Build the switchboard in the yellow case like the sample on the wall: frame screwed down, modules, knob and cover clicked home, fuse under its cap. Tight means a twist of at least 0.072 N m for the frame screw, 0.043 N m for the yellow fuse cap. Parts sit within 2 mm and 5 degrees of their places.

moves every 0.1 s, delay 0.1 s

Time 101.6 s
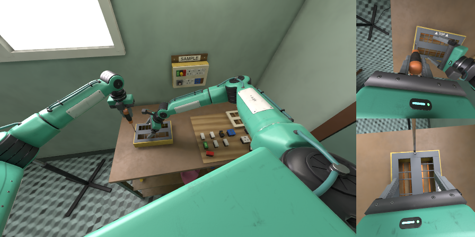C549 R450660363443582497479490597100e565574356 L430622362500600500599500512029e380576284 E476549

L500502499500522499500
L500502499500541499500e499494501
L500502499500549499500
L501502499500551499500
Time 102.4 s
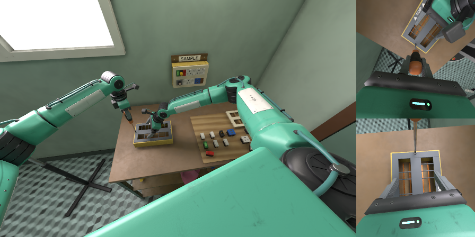C549 R449659363443582497479490597100e565574357 L430622363500600500546500411029e380573285 E476549

L500501499500551499500
L501501499500551499500
L501501499500551499500e501495502
L501501498500551499500
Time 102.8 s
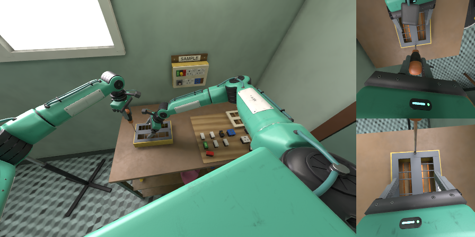C549 R450660363443582497479490597100e565574357 L430623363500600500461500408029e379570285 E476549

L500501498500552499500
L500501498500552499500
L500501499499551499500e502497502
L500501499499551499500
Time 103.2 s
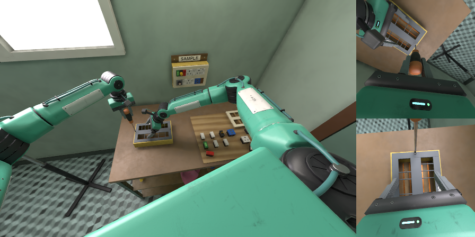C549 R449659363443582497479490597100e565574356 L430623363500600500411500455029e379569284 E476549

L500501498500551500500
L500500498500548500500
L500497499500529499500
L500493499500506500500e502494503
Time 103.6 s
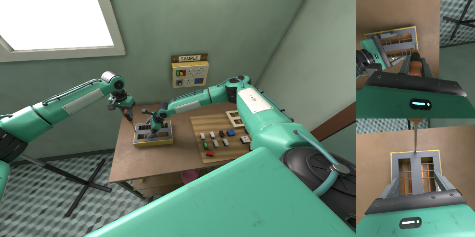C549 R449659363443582497479490597100e565574356 L430623363500600500404500526029e378568285 E476549

Re497498501 L500493499500479500500e502494502
L500496498500457500500
L500498498500449500500
L500499498500448501500
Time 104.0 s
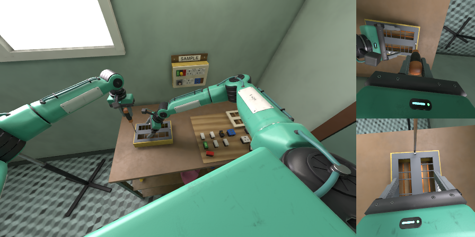C549 R449659363443582497479489597100e565573357 L430621363500600500404500474029e378567285 E476549

L500499499500447501500
L500499499501447501500e502503501
L500499499501447501500
L500499499500447500500
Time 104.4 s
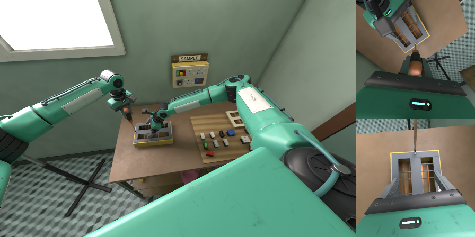C549 R449660363443582497479490597100e564573356 L430621363500600500453500412029e379569284 E476549

L501499498500447500500e502503501
L500499498500447500500
L500498499500447500500
L500499499500447500500
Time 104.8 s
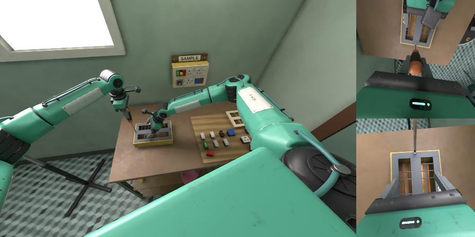C549 R450659363443582497479490597100e565573357 L430621362501600500533499406029e379571284 E476549

L500499499500448501500e503505501
L500499498500447501500
L500499499500447500500
L500499499501447500500e502504501
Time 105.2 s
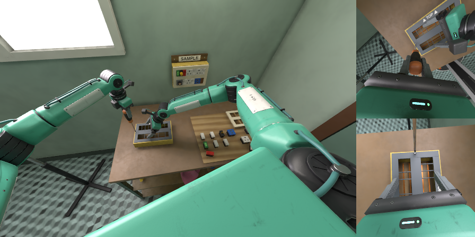C549 R450659363443582497479490597100e565573357 L430621362500600500587500450029e379573284 E476549

L500499499500447501500
L500498499500447500500
L501499498500447500500
L500499498500447501500e503507500
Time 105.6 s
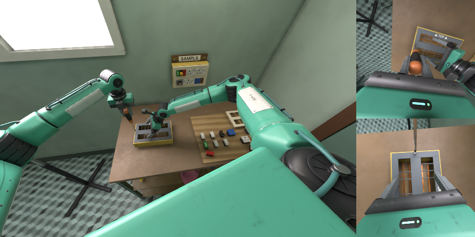C549 R449659363443582497479490597100e565573357 L430621363500600500592500539029e380576284 E476549

L500499499501447501500
L500499499501447501500e504507501
L501499498500447500500
L501499498500451500500e504506501
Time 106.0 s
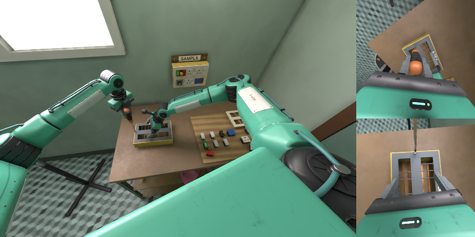C549 R450659363443582497479490597100e565573357 L430621363500600500544500590029e381578284 E476549

L500499499501470500500
L500499499501490500500
hold
L500499498500500500500
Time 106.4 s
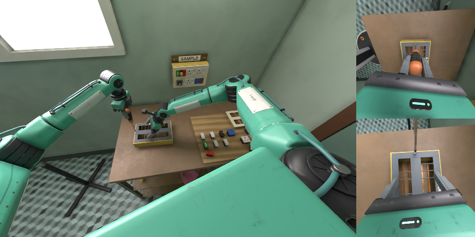C549 R450660363443582497479490597100e564573356 L430621362500600500507500600029e381580284 E476549

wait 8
L500501499
L499504499
L500504499
L500503499500503500500
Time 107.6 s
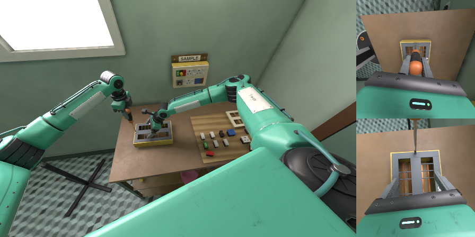C549 R449660363443582497479490597100e564573357 L430622362500600500508500600029e381581284 E476549

L500503499500522500500
L499503499500543500500
L499502499500552500500e498492501
L499502499500553500500
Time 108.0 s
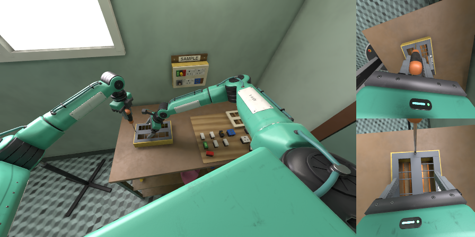C549 R449660363443582497479490597100e564573357 L430623363500600500550500587029e380579284 E476549

L500502499500553500500
L500502499500553500500
L500502499500553500500e500494502
L500502500500553499500
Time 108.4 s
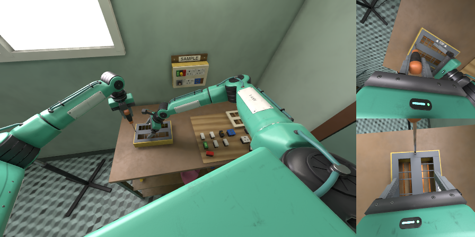C549 R449660363443582497479490597100e564574357 L430623363500600500597500524029e380576284 E476549

L499502500500554499500
L500501499500554500500e500495501
L500501499500553500500
L500501499500553499500e500495501
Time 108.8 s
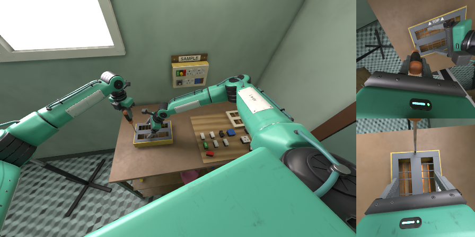C549 R449660363443582497479490597100e564573357 L430623363500600500589500454029e379574284 E476549

L500501499500553499500
L500501499500553499500
L500501499500553499500e500495501
L500501499500553499500
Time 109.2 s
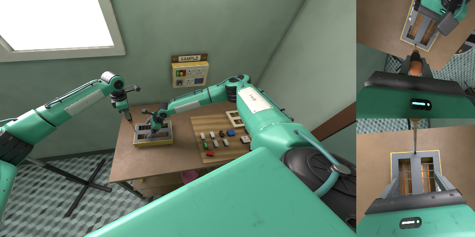C549 R449660363443582497479490597100e564573357 L430623363500600500527499404029e379572285 E476549

L501501499500553500500
L501501498500553500500
L500501498500554499500e501496502
L499501499500553499500
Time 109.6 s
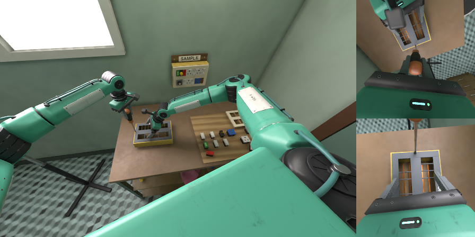C549 R449659363443582497479490597100e564573357 L430623363499600500440499420029e379568285 E476549

L500501499500553499500
L500501499500554499500
L500501499500554499500e500496500
L500500498500549499500
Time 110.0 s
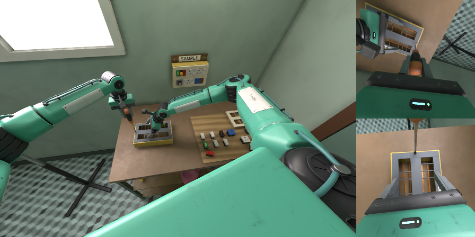C549 R449659363443582497479490597100e564573357 L430623363500600500402500480029e379568285 E476549

L500497498500530500500
L500493499500506500500
L500493499500479500500
L500496499500457500500
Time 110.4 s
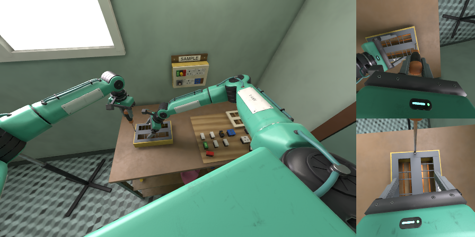C549 R449660363443582497479490597100e564573356 L430622363500600500402500519029e378566285 E476549

L500498499500448500500e501502500
L500499499500447501500
L500499499500448501500
L500499499500448500500
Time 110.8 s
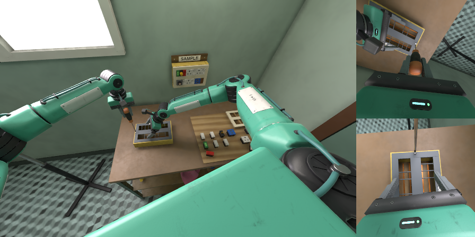C549 R450660363443582497479490597100e565573357 L430621363500600499417500445029e379568285 E476549

L500498499501447501500e501502500
L500499498501447501500
L500499499500447500500
L500499499500447500500e503504502
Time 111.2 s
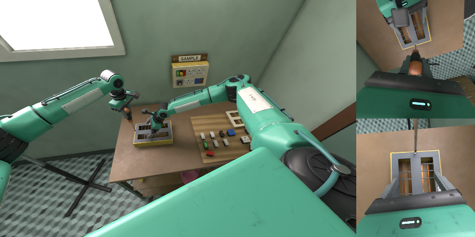C549 R450659363443582497479490597100e565573357 L430621363500600500474500404029e379569284 E476549

L500499498500447501500
L500499498500447500500
L500499499500447500500
L499498499500447501500e502504500
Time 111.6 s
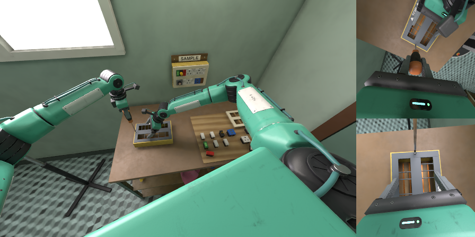C549 R450659363443582497479490597100e565573357 L430621363500600500561500421029e379572284 E476549

L500499498500448500500
L500499498500447500500e502503501
L500499499500446501500
L500498499501447501500
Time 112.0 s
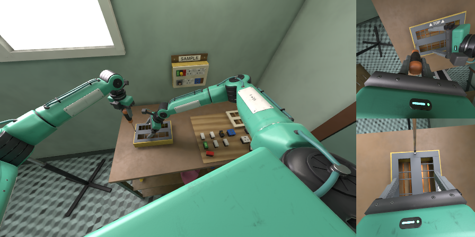C549 R450659363443582497479490597100e565573357 L430621363500600500600500491029e379573284 E476549

L500499498501448500500
L500499498500447500500
L500500499500447500500e504505502
L501499499501447500500
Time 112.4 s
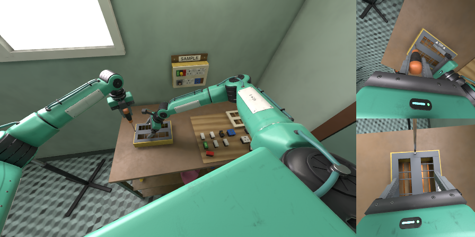C549 R450659363443582497479490597100e565573357 L430621362500600500575500566029e380576284 E476549

L501498498501447501500
L500499498500451501500
L500499499500470500500e503502502
L500499499500490500500
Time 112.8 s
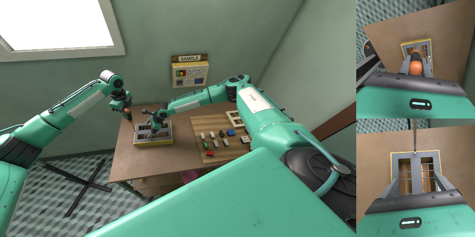C549 R450660363443582497479490597100e564573357 L430621362500600500510500599029e381579284 E476549

hold
hold
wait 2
L501499499500499500500
hold
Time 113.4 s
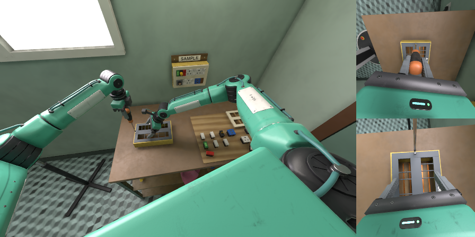C549 R450659363443582497479490597100e565573357 L430621362500600500506500600029e381579284 E476549

hold
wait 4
L500501499
L500504499
L500505499
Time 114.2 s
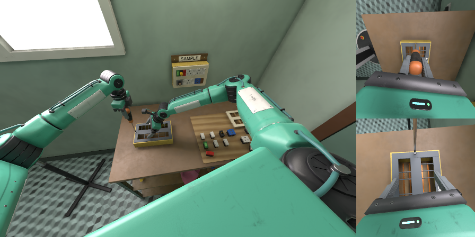C549 R450659363443582497479490597100e565573357 L430621363500600500506500600029e381579284 E476549

L500503499501504500500
L500503499500523500500
L499503499500543499500
L499502499500552499500
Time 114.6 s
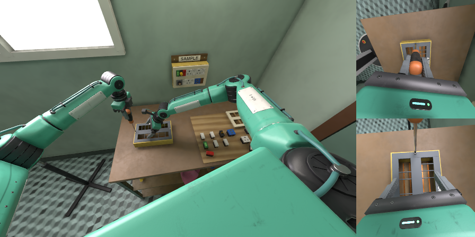C549 R449659363443582497479489597100e564573357 L430623363500600500521500598029e381579284 E476549

L500502499500554500500e499493501
L500502499500554500500
L500502499500553500500
L500502499500553499500e499494501
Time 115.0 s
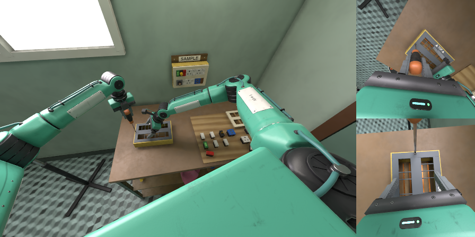C549 R449659363443582497479490597100e564573357 L430623363500600500590500543029e380576284 E476549

L500502499500554499500
L500502499500554499500
L500502499500554499500
L500502499500553499500e500495501
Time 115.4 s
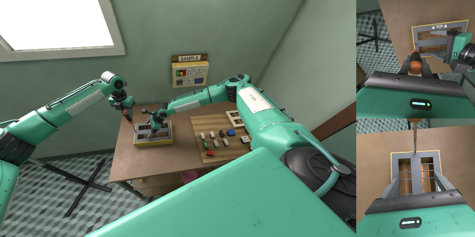C549 R449659363443582497479490597100e564573357 L430623363500600500593500464029e380573285 E476549

L500502499501554499500
L500502499501554499500
L500502499500553499500
L500502499500553500500e501494502
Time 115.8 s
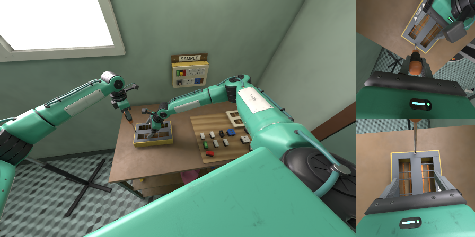C549 R449659363443582497479490597100e564573357 L430623363500600500537499407029e379571285 E476549

L501502499501553500500
L500502499500553499500
L500502499500554499500
L500502498500554499500e499497499
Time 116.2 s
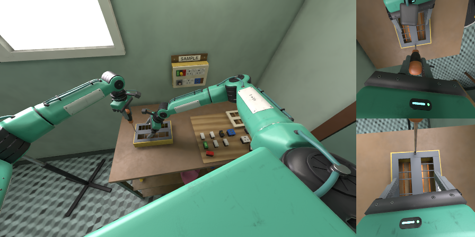C549 R449659363443582497479490597100e564573357 L430623363500600499467499405029e379569285 E476549

L500502498500554499500
L500502499500554499500
L500502499500553499500
L500502498500553499500e500499500
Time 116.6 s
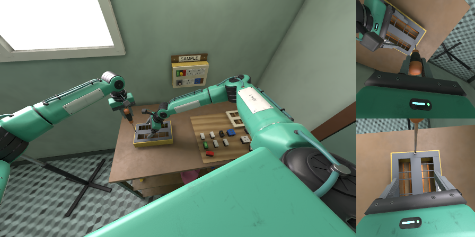C549 R449659363443582497479490597100e564573357 L430623363500600499408499460029e379567285 E476549

L500502498500550499500
L500498498500531499500
L500494499500507500500
L500494499500479500500e501497501
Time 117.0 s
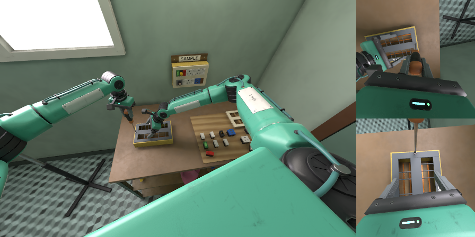C549 R449659363443582497479490597100e564573357 L430623363500600500403500526029e379566285 E476549

L500496498501457500500e500499500
L500498498501449501500e501503500
L500498499500448501500
L500499499500447500500
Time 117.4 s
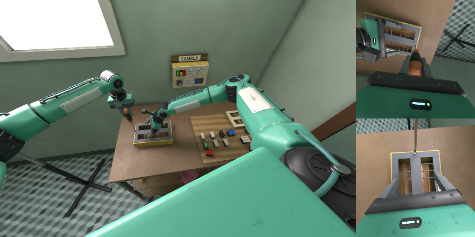C549 R450659363443582497479490597100e565573357 L430622363500600500404500473029e378566285 E476549

L500499499500447500500e502503501
L500499499500447500500
L500499499500447501500
L500499498500447501500e502504501
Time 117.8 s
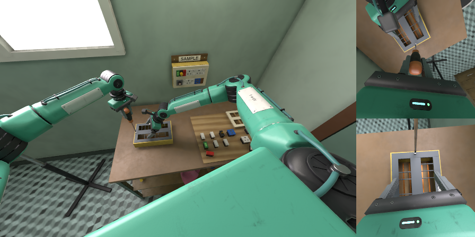C549 R450660363443582497479490597100e565573356 L430622363500600500463500407029e379569285 E476549

L500499499500447500500
L500499499500447500500
L500499499500447501500e502504500
L500499498500447501500
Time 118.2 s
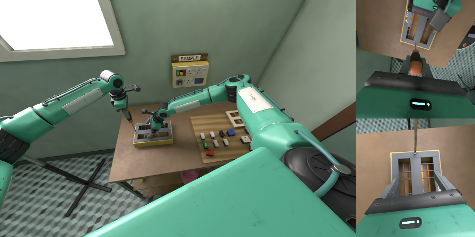C549 R450659363443582497479490597100e565573357 L430621363501600500533499406029e379570284 E476549

L500499498500447500500
L500499499501447500500e502504501
L500499499501448501500
L500499498500447501500
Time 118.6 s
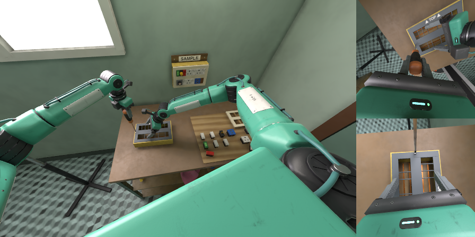C549 R450660363443582497479490597100e565573357 L430622363500600500595500469029e379572284 E476549

L500499498500447500500e503507501
L500498499500447500500
L500499499500447500500e503505501
L500499498501447500500
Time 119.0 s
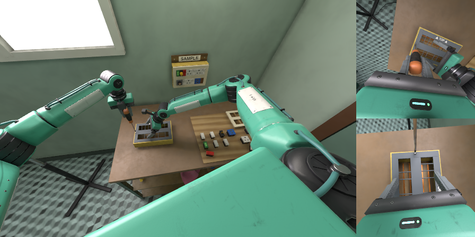C549 R450659363443582497479490597100e565573357 L430622363500600500587500549029e380575284 E476549

L500499498501447501500
L500499498500447501500e504506502
L501498499500451500500
L501499499500470500500
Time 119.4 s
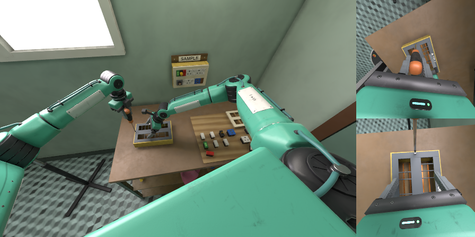C549 R450659363443582497479490597100e565573357 L430621363500600500524500597029e380577284 E476549

L500499499500490500500
hold
hold
hold
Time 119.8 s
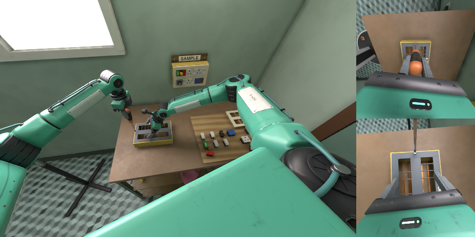C549 R450659363443582497479490597100e565573357 L430621363500600500507500600029e381578284 E476549

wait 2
L500502499
L501504499
L501504498
L500503498501503500500
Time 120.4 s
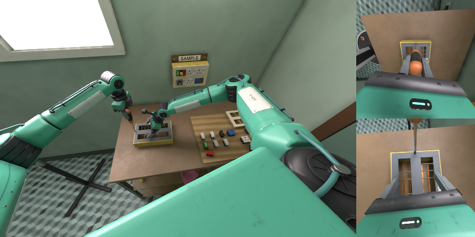C549 R450659363443582497479490597100e565573357 L430622363500600500507500600029e381578284 E476549

L500503499500522500500
L500503499500543500500e500493502
L500502499500552499500
L499502499500553499500
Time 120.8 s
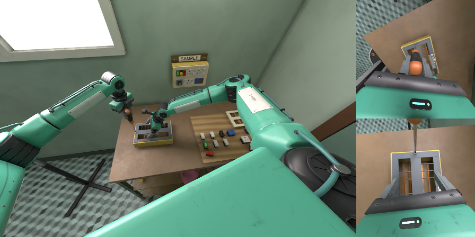C549 R449659363443582497479490597100e564573357 L430623363500600500549500587029e380577284 E476549

L500502499500553500500
L500502499500553500500e500493502
L500502499500554499500
L499502499500554499500
